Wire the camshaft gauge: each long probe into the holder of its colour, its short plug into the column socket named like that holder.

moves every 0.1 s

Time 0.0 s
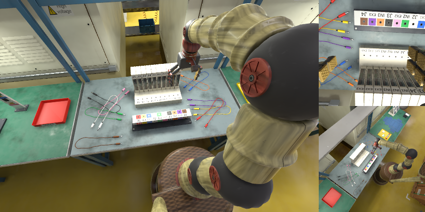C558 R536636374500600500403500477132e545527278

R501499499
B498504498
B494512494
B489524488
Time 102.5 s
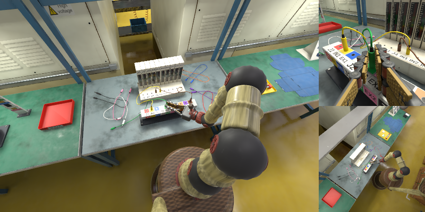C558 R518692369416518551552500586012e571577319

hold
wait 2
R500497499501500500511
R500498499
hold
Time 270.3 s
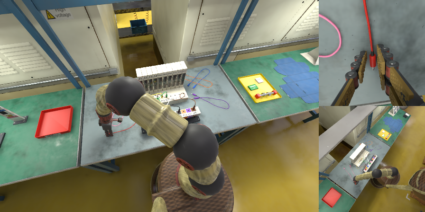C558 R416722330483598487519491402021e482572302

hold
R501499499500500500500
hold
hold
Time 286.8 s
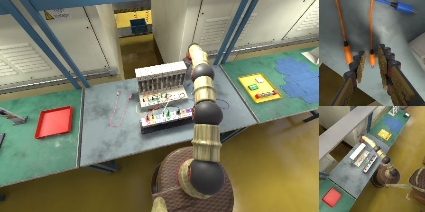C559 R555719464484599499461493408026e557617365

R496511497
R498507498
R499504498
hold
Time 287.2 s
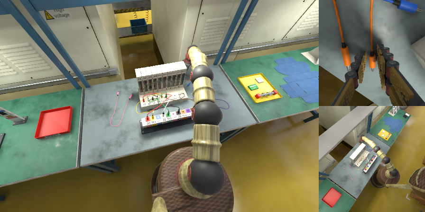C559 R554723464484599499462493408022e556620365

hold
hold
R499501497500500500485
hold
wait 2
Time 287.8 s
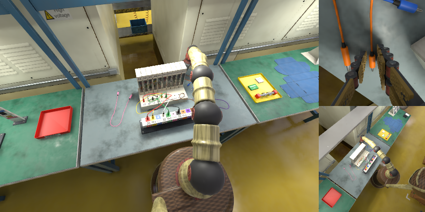C559 R554723465484599500462494408020e556619365

hold
hold
hold
hold
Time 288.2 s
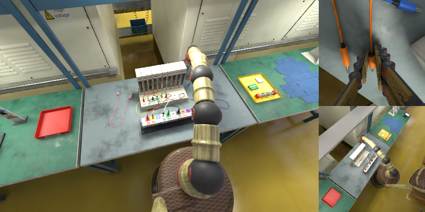C559 R554723465484599499462493408012e556620366

Re500517502
R500500498
hold
hold
R500497498
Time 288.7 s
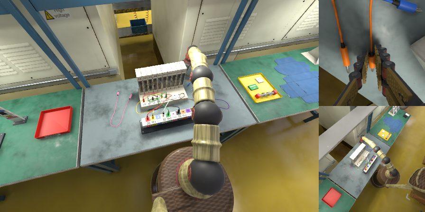C559 R554723465484599499462493408012e556620365

R500492498
R500482498
R499471497
R500461496501501501500
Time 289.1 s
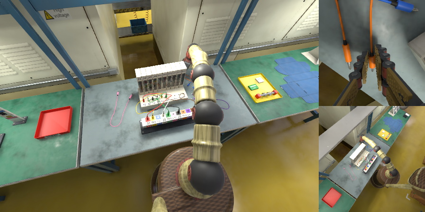C559 R554718464484599500462494408012e556615364

R501454496502501503500
R502444496502500502500
R503437495501498500500
R502433494501496495500
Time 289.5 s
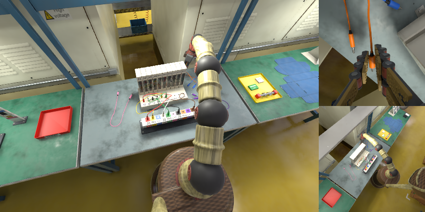C559 R555700463482598502461495408012e557600360

R502433493500494492500
R503433491499492489500
R506434488499491487500
R508436483499490484500
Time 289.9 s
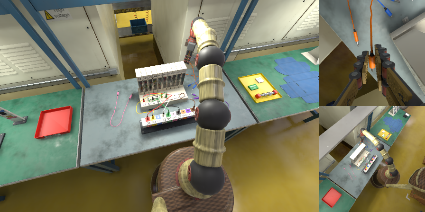C559 R557671460495600502471500404012e554585354

R509436478499489482500
R510437474498488480500
R511437473499486478500
R512439472500485476500
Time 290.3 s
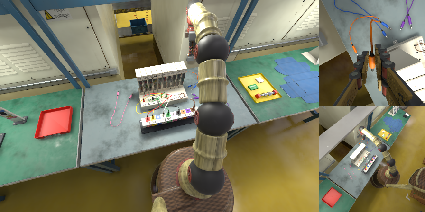C559 R561649453517599502485505401012e547567344

R512439471500484474500
R513440470501483473500
R513440470502482473500
R512444472504480473500
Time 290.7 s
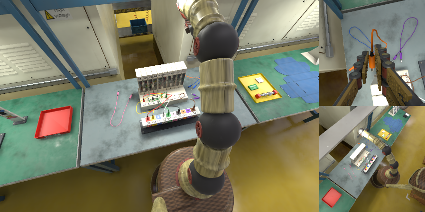C559 R567626441548587511511507401012e541550326

R511448476505479473500
R508454484506479475500
R505458492506480478500
R502461498506480481500
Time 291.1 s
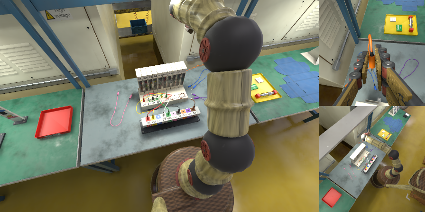C558 R571604434570561538544505410012e539538307

R501462501506480484500
R500462500506481487500
R501462500506482489500
R501465499506483491500
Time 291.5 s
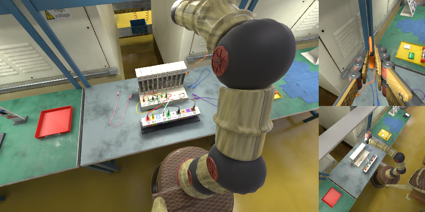C558 R571589435567543561567501426012e541533292

R501469500505485494500
R500476500504488496500
R500483500503492498500
R500491499502496499500
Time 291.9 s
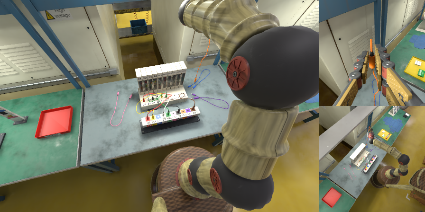C558 R571580435558535573578500438012e543530283

hold
hold
hold
hold
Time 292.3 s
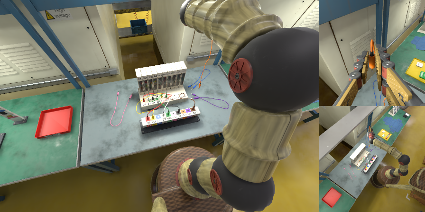C558 R571579435557534575579500439012e543530282

hold
R502498499
R503498499
hold
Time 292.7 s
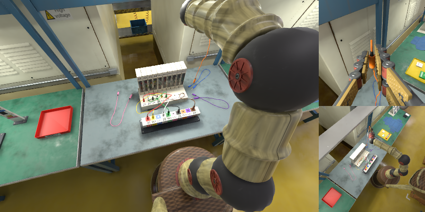C558 R571579435557534575579500439012e544530282

hold
hold
hold
hold
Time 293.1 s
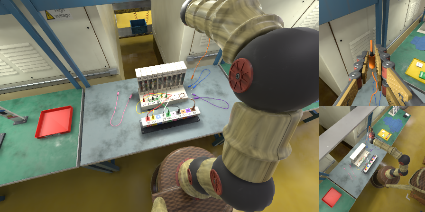C558 R571579435557534575579500439012e543530282

hold
hold
hold
hold
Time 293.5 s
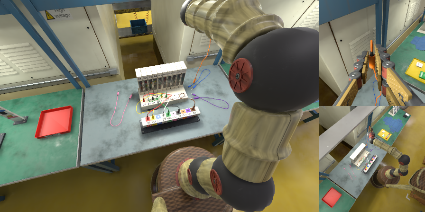C558 R571579435557534575579500439012e543530282

hold
hold
hold
hold
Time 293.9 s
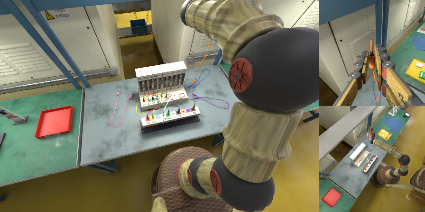C558 R571579435557534575579500439012e543530282

hold
hold
hold
hold
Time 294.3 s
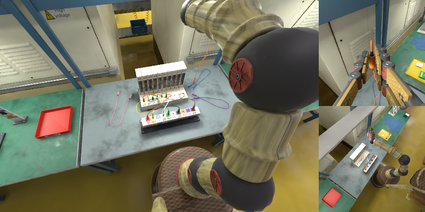C558 R571579435557534575579500439012e543530282

hold
hold
hold
hold
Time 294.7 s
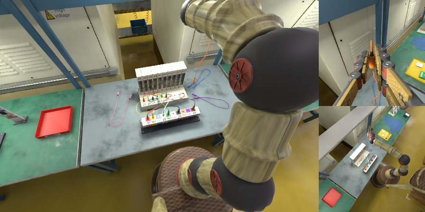C558 R571579435557534575579500439012e543530282

hold
hold
hold
R501500499500503500500
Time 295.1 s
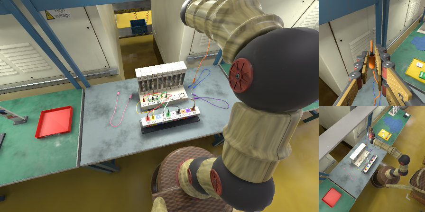C558 R571579435557534575579500439012e543530282

R502502499500506500500
R503504500499509501500
R504505500498510503500
R505503498497509507500e497506518
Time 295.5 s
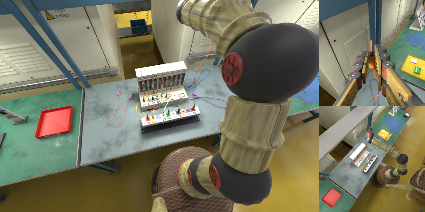C558 R572581435564536567572501431012e542531287

R506501496495507510500e500503513
R507499494495504511500e502500509
R508496494495502510500e503498506
R510495494495501509500
